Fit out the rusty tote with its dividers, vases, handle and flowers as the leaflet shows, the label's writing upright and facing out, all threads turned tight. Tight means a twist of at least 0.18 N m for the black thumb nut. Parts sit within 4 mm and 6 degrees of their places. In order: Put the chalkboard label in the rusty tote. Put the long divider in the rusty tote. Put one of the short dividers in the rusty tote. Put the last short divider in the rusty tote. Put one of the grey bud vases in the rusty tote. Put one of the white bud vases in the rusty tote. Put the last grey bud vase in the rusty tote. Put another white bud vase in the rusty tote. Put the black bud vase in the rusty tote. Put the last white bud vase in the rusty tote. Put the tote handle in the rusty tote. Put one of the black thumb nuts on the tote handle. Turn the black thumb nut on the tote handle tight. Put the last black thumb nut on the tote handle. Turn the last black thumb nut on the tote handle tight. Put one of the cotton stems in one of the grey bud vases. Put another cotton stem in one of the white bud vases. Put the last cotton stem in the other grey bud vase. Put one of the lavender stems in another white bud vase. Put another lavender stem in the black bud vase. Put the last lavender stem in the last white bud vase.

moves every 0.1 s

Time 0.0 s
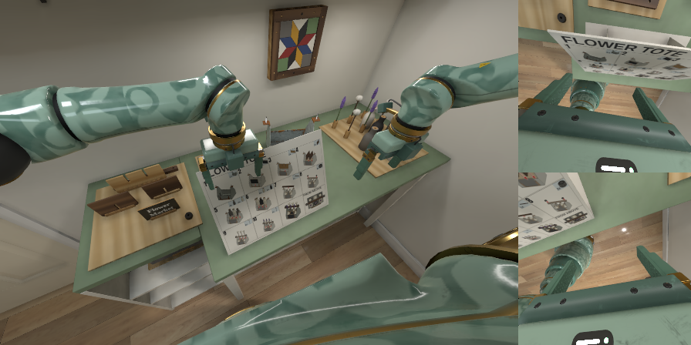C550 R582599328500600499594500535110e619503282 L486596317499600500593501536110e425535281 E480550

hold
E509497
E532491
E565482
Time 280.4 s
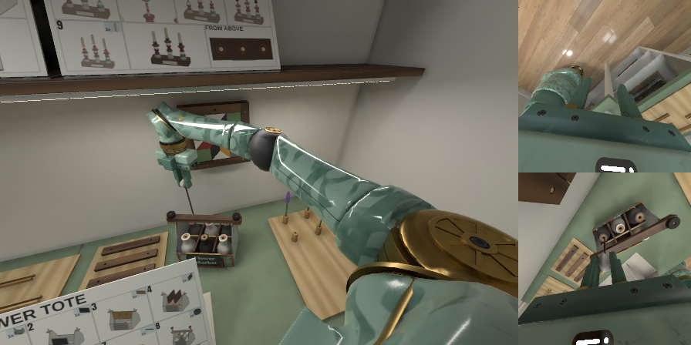C535 R441597365500600500595500470019e508549337 L352620178500600499425501566048e402549129 E455534

hold
R499500499
hold
hold
hold
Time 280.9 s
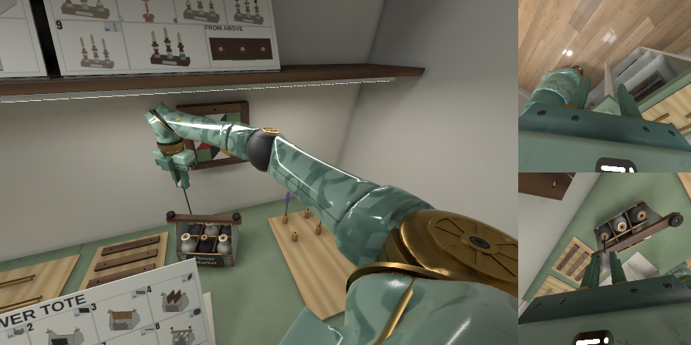C535 R440597364500600500595500470019e507549336 L352620178500600499425501566048e402549129 E455534

hold
R499504499e498506499
R499509497500499500500
R499512497
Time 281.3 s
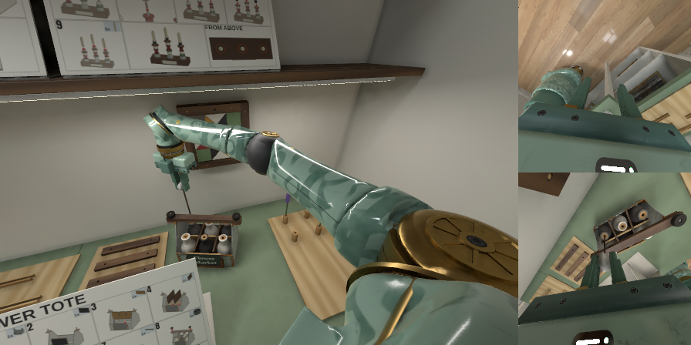C535 R440600364500600500596500471019e506551336 L352620178500600499425501566048e402549129 E455534

R499511497
R499509497
R499507499501499500500
R500507500
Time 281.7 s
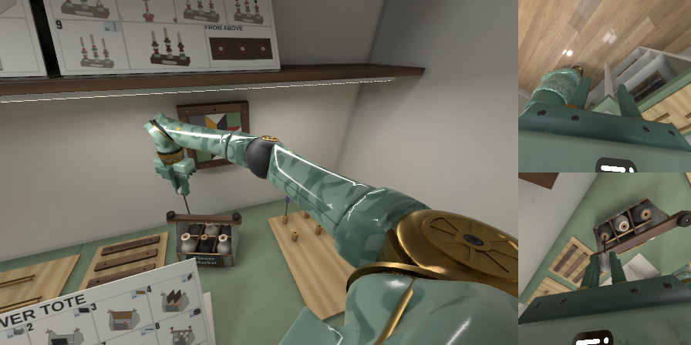C535 R439603363500600501596500472019e506553336 L352620178500600499425501566048e402549129 E455534

R501508500500500500500
R501511500
R500515500
R500518500
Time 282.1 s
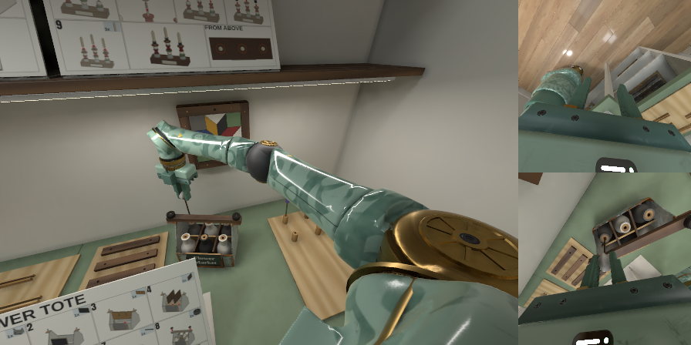C535 R439609363500600501596500471019e506556336 L352620178500600499425501566048e402549129 E455534

R500519500
R501519500
R501519500
R500514500
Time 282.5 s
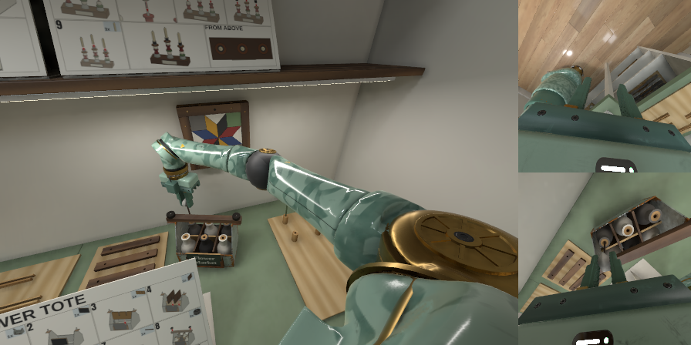C535 R439618363500600501596500471019e506560335 L352620178500600499425501566048e402549129 E455534

R500509499
R500504499
R501502500
hold
hold
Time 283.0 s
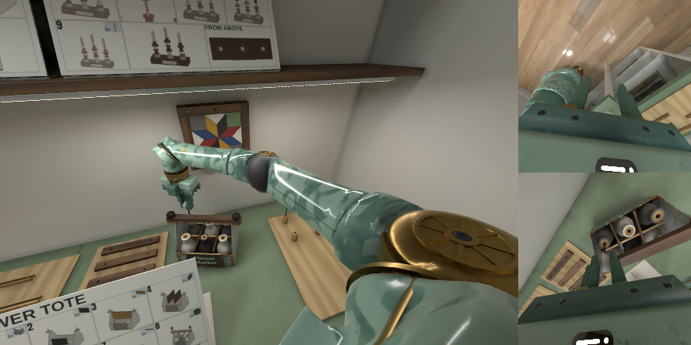C535 R439619363500600501596500471019e506562335 L352620178500600499425501566048e402549129 E455534

R500501500500500500521
hold
hold
hold
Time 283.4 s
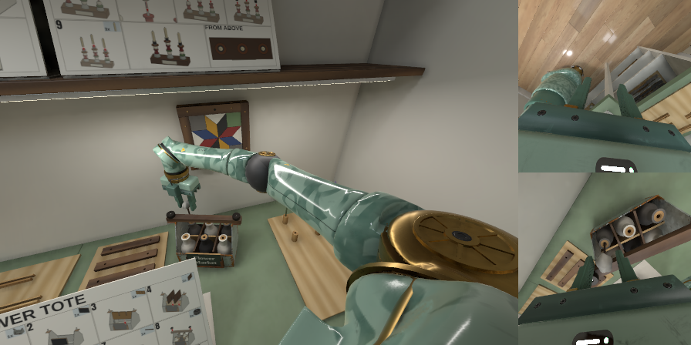C535 R439620363500600501596500471040e506562334 L352620178500600499425501566048e402549129 E455534

R501492500
R501479500
R507472502
R520472505500501500500e521490513
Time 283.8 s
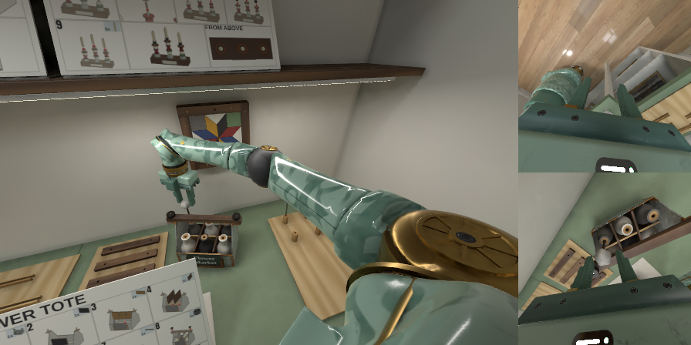C535 R439614363500600501596500472040e508558336 L352620178500600499425501566048e402549129 E455534

R534480509500503500500e535496517
R546490512500504500500e545500518
R552498514499503499500e550503515
R554501514499503499500
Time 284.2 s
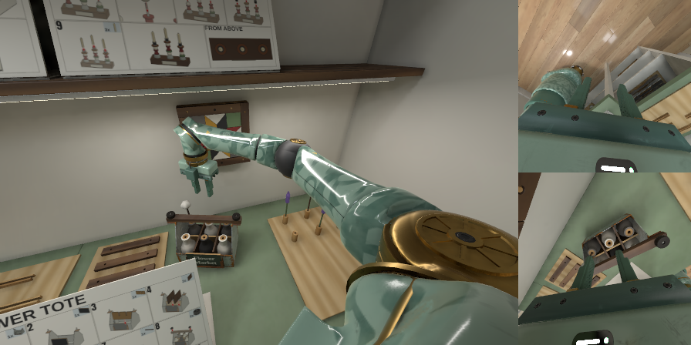C535 R458607368500600501595500467040e526558343 L352620178500600499425501566048e402549129 E455534

R554503514499504500500
R554503514500504500500
R555503514500504499506
R554504514499504499500
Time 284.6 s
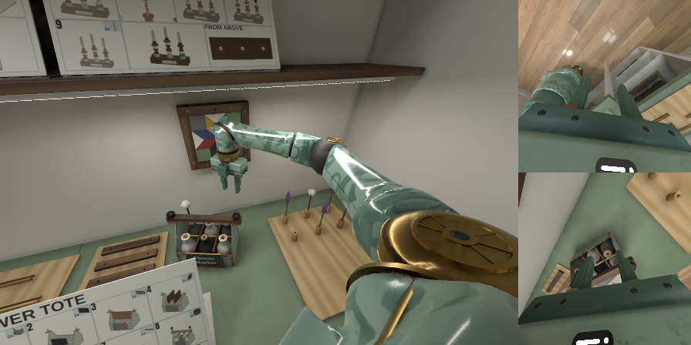C535 R481609374500600501593500462044e547558346 L352620178500600499425501566048e402549129 E455534

R554505515499503500506
R554506514500503500500
R553505514500504500500
R553506514500504499500
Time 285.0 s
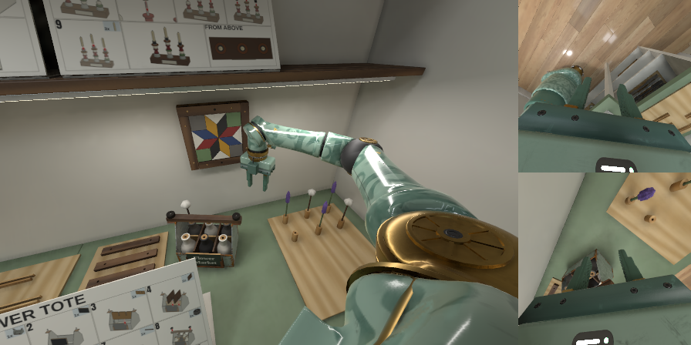C535 R503611380500600501591501457050e566557343 L352620178500600499425501566048e402549129 E455534

R553507514500504499500
R552507513500503500500
R552507513500503500500
R553507514500504500500
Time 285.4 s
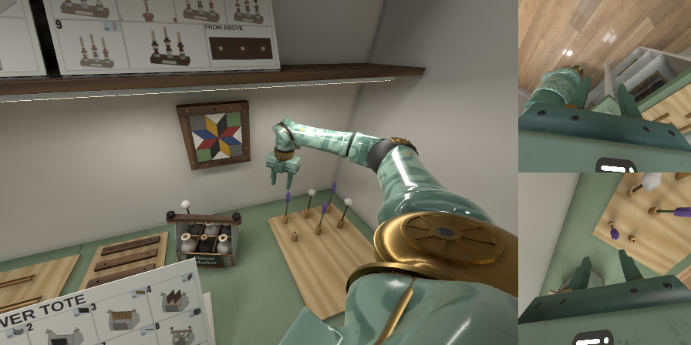C535 R526614386500600500588500453050e580555338 L352620178500600499425501566048e402549129 E455534

R553508514500504499500
R552510514500503499500
R548511513500503500500
R543512511500503500500
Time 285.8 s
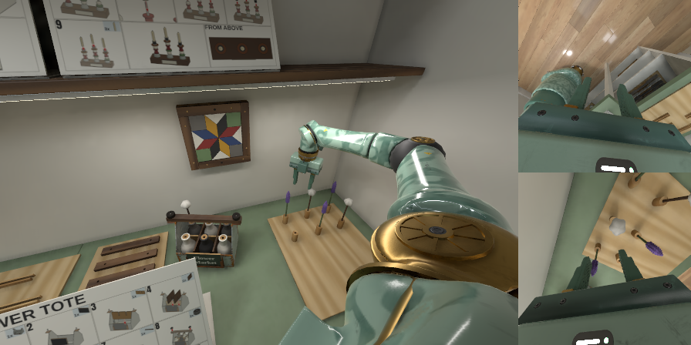C535 R548618392500600500586500448050e588553333 L352620178500600499425501566048e402549129 E455534

R533511508500503500500
R520508505
R510505503
hold
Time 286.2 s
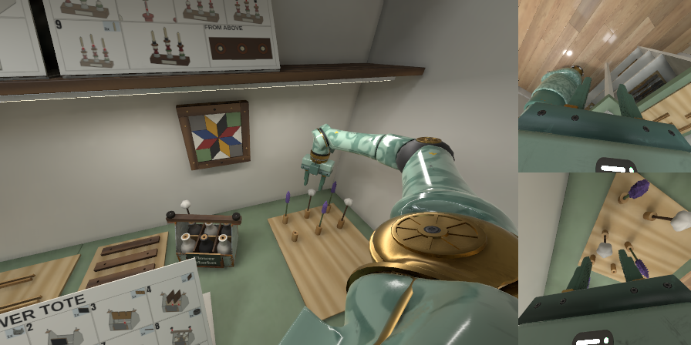C535 R557622395500600500584500446050e590552332 L352620178500600499425501566048e402549129 E455534

R502501500
hold
hold
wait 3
R499500500
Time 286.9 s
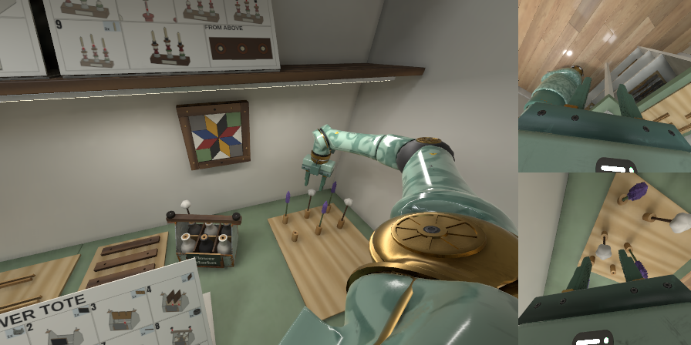C535 R558623395500600500584500446050e590552332 L352620178500600499425501566048e402549129 E455534

hold
hold
hold
R499509499
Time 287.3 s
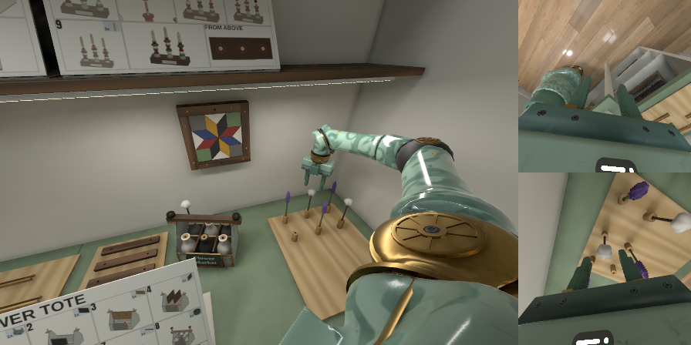C535 R558623395500600500584500446050e590553332 L352620178500600499425501566048e402549129 E455534

R499519499500500499500
R499522500
R500518501
R500512500
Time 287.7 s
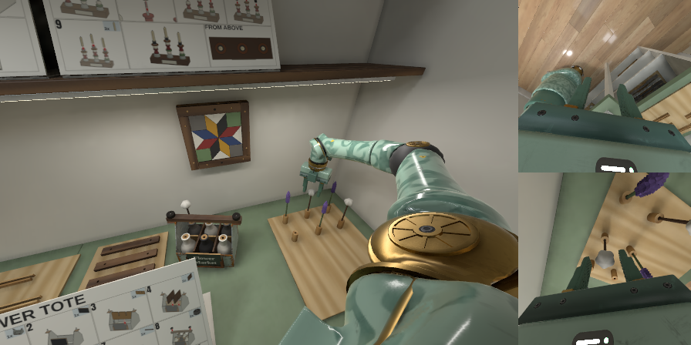C535 R557632395501600500584499446050e588555333 L352620178500600499425501566048e402549129 E455534

R500507499
R501504500
hold
R500500500
R500500500500500500470
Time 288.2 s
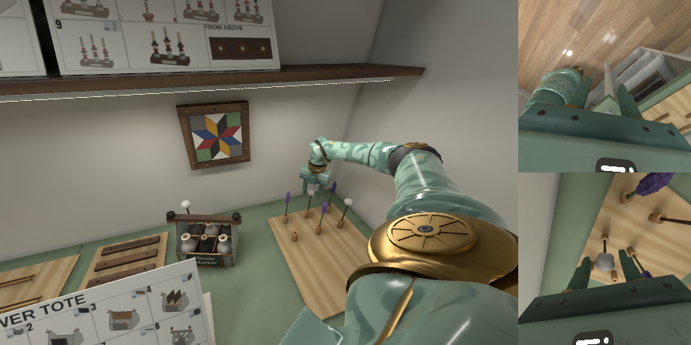C535 R558633395501600500584499446050e587556333 L352620178500600499425501566048e402549129 E455534

hold
hold
hold
hold
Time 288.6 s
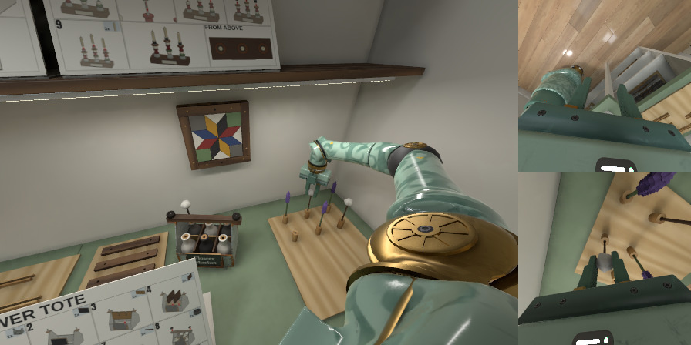C535 R558633395501600500584499446024e587556334 L352620178500600499425501566048e402549129 E455534

hold
hold
hold
R500488499
R500476499500500500497
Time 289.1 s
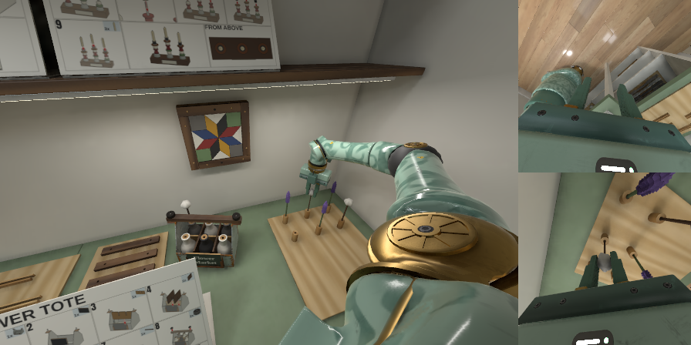C535 R557632395501600500584499446021e588555333 L352620178500600499425501566048e402549129 E455534

R500467500
R497465500
R484467501
R467472502
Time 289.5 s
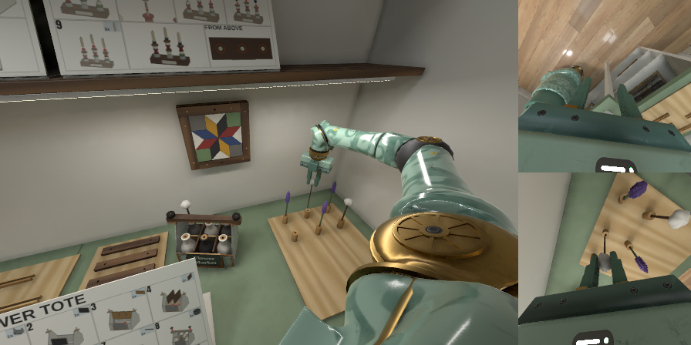C535 R555617396501600500584499446020e589552333 L352620178500600499425501566048e402549129 E455534

R454478501499500500497
R448481499
R447483495
R447483490
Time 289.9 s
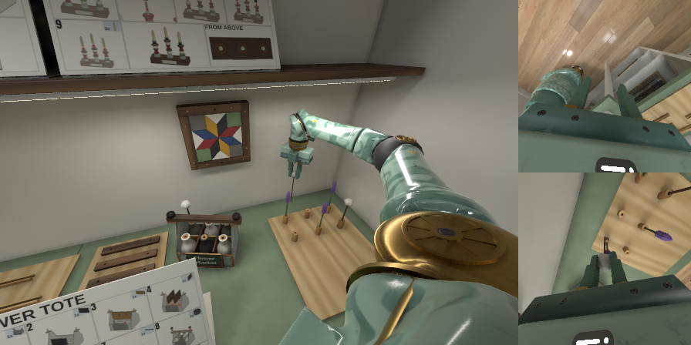C535 R534609395501600499584499446019e578554338 L352620178500600499425501566048e402549129 E455534

R447484486
R448486484
R448488481
R448488479500499501500
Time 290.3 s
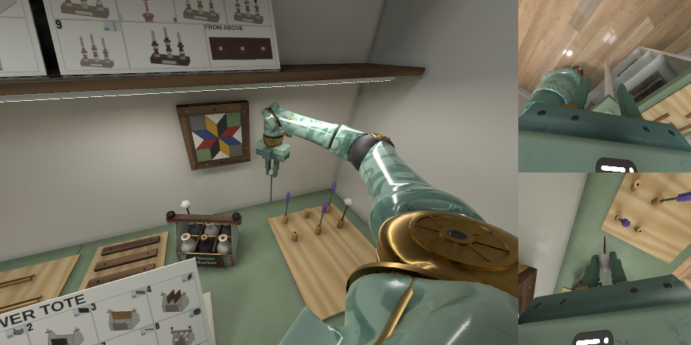C535 R511602388501600500584499446019e567554343 L352620178500600499425501566048e402549129 E455534

R450489478
R450490476
R450492476
R450493476
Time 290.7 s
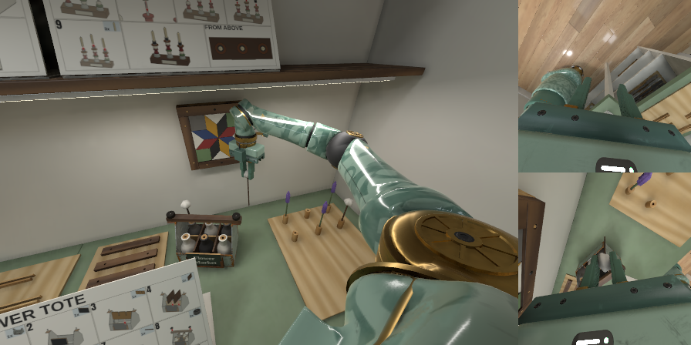C535 R489598378501600500585499447019e553554346 L352620178500600499425501566048e402549129 E455534

R450495475
R449495476
R451497478
R454498480
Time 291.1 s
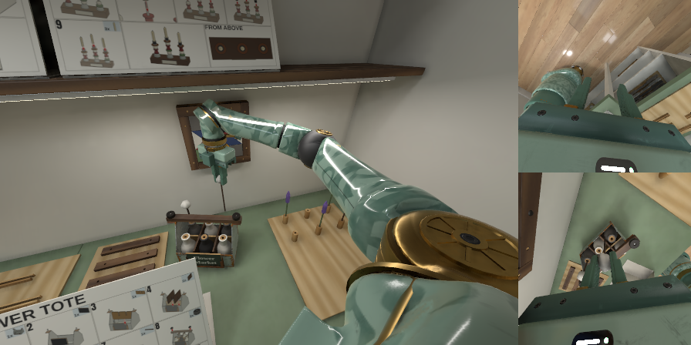C535 R468596368501600500585499447019e535553346 L352620178500600499425501566048e402549129 E455534

R466499485500499501500
R478500491
R489500496
R494499498
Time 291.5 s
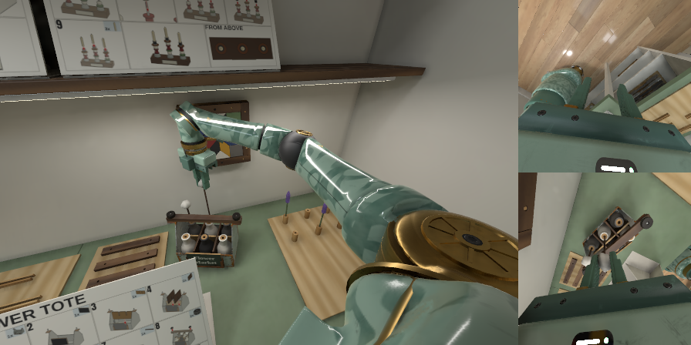C535 R457596364501600500585499447019e525553344 L352620178500600499425501566048e402549129 E455534

hold
hold
hold
hold
hold
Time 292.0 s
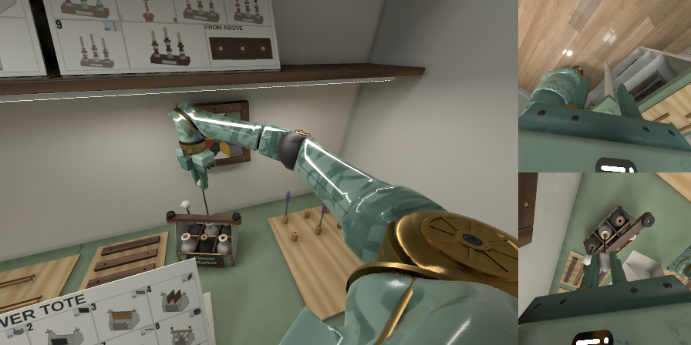C535 R456596363500600500585500447019e524553344 L352620178500600499425501566048e402549129 E455534

hold
R500505499
R500510498
R500513498
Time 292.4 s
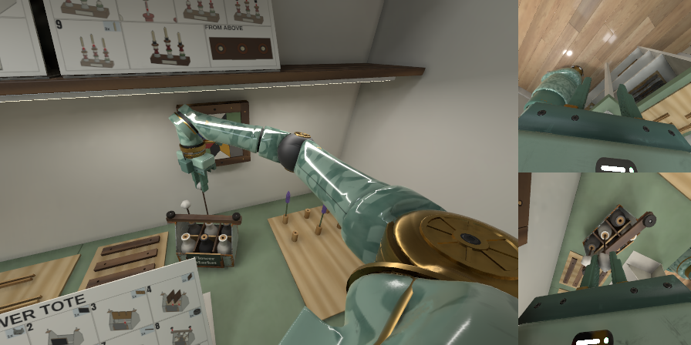C535 R456599363500600500585500447019e525554343 L352620178500600499425501566048e402549129 E455534

R501513499
R501511499
R500509499
R500507499
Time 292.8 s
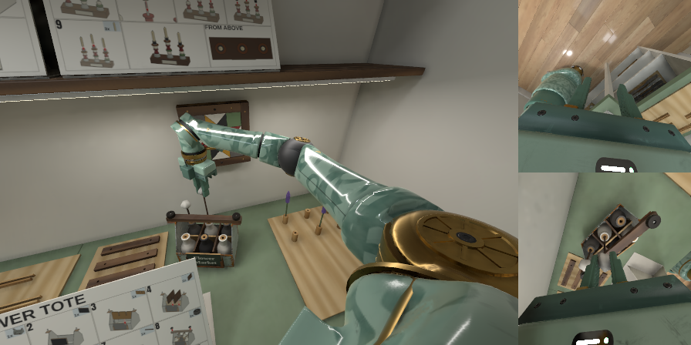C535 R456604363500600500585500447019e525557343 L352620178500600499425501566048e402549129 E455534

R500507500
R501511500
R501515499
R501518500
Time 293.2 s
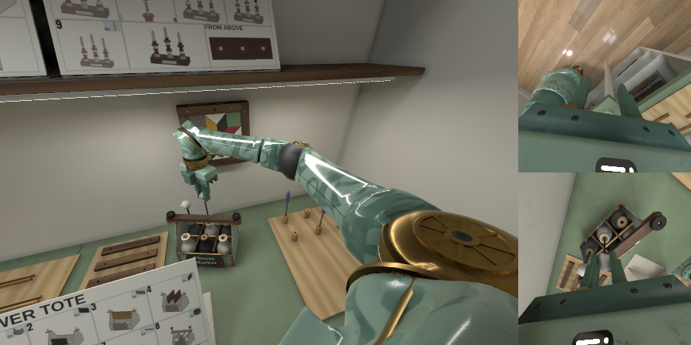C535 R456609362500600500585500447019e525560343 L352620178500600499425501566048e402549129 E455534

R500520500
R500521500
R501519500
R501515500
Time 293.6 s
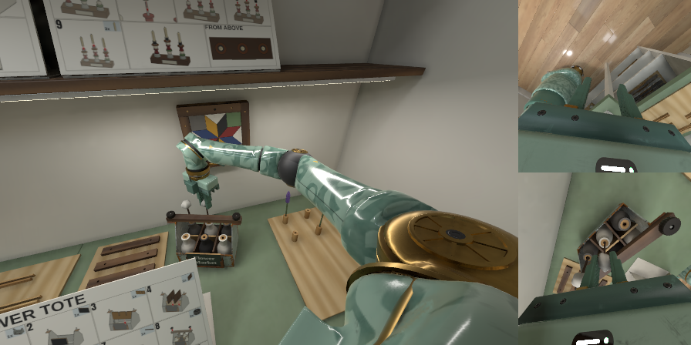C535 R456617363500600500585500447019e525564342 L352620178500600499425501566048e402549129 E455534

R501509500501500500500
R500505499
R500502500
hold
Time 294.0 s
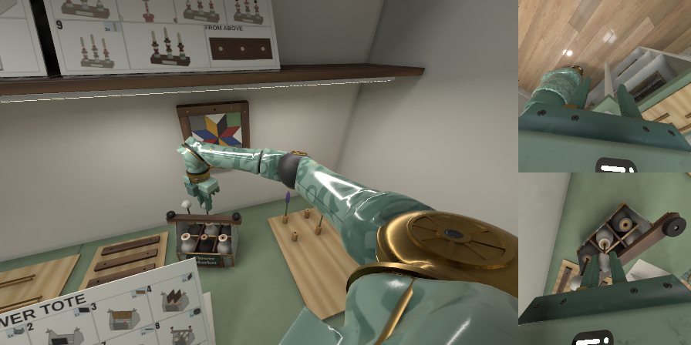C535 R456620363500600501585500447019e525566342 L352620178500600499425501566048e402549129 E455534

R501502500
hold
hold
hold
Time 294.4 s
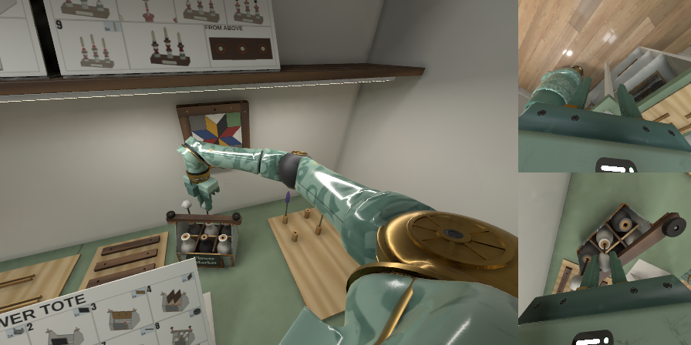C535 R456620363500600501585500447019e525566342 L352620178500600499425501566048e402549129 E455534

R500500500
hold
hold
hold
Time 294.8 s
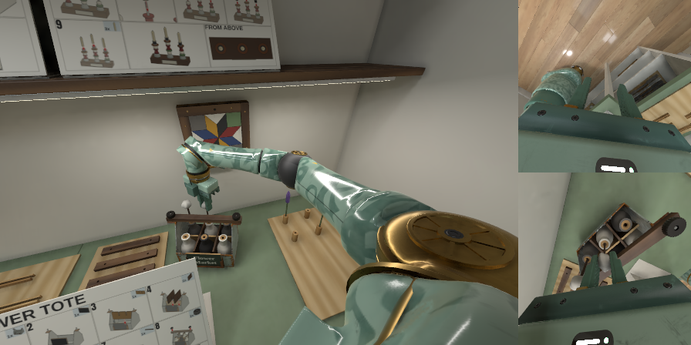C535 R456619363500600501585500447019e525565342 L352620178500600499425501566048e402549129 E455534

R501500500500500500521
hold
hold
R500499500
R500498500
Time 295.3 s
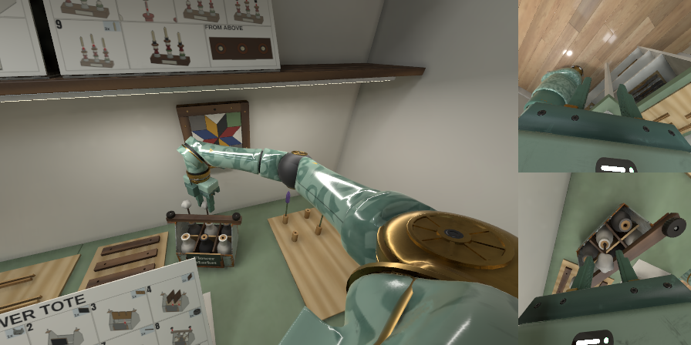C535 R456620363500600501585500447040e525565342 L352620178500600499425501566048e402549129 E455534

R500489500
R501478500
R512474501
R526476503
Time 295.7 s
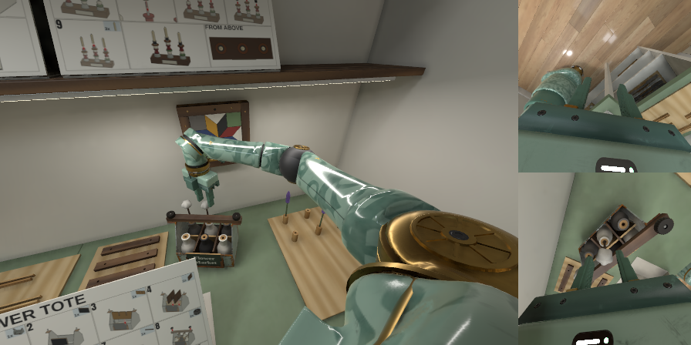C535 R458612363500600501585500447040e528561343 L352620178500600499425501566048e402549129 E455534

R540484505
R549492507
R554498507
R556500507
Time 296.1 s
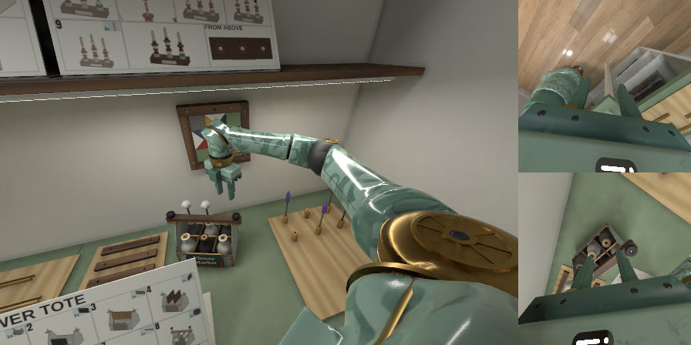C535 R477608365500600501585501447040e546559346 L352620178500600499425501566048e402549129 E455534

R556502507
R556503507499501500503
R555503507
R556504507500500499505
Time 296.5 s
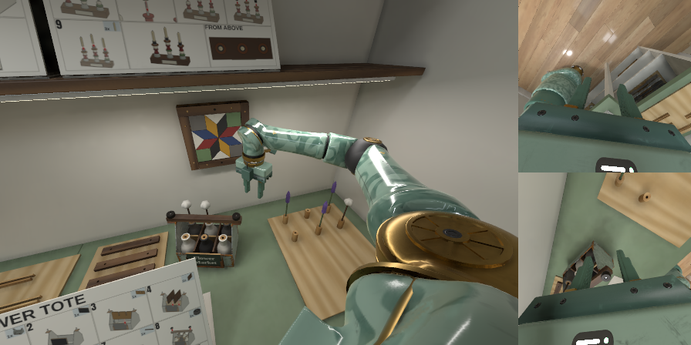C535 R500609369499600500585501447043e568557342 L352620178500600499425501566048e402549129 E455534

R556504507
R555504507
R554504507
R555505507
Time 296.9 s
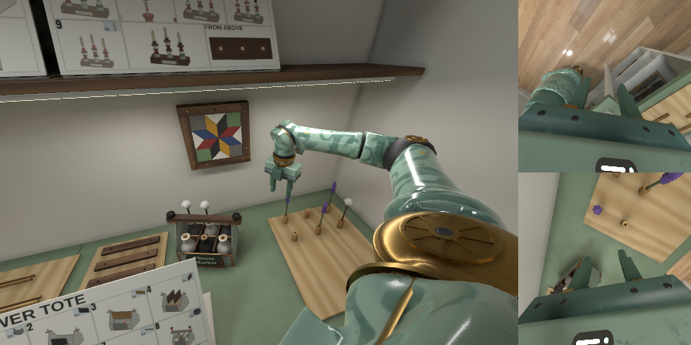C535 R524611372500600501585500447048e586552334 L352620178500600499425501566048e402549129 E455534

R555505507
R554505507
R554506507
R555507507
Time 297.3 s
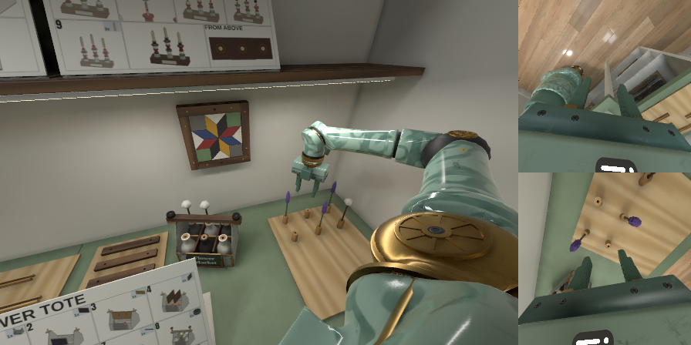C535 R547614375500600500585500447048e598546325 L352620178500600499425501566048e402549129 E455534

R554507507500501500500
R554507507
R554508507
R554509506500500499500
